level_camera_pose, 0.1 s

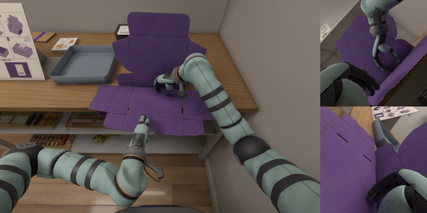R 11 428 411, -6 99 13, -86 -11 49, 31, tips 12 18 104, 18 61 105, 4 61 106. L -50 439 249, 4 71 71, -7 71 -70, 30, tips 13 -18 105, 18 -61 105, 4 -61 105. Base. Head 0 40. Camera 1285, 0 79 61, 100 0 0
R503607353494599513414489549031t500500500i500500500m500500500 L487610312504571571493571430030t500500500i500500500m500500500 B500500500 E500500

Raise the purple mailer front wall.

R503609353493599513414488549032t504499501 L487610313504571570493571429030t499500500
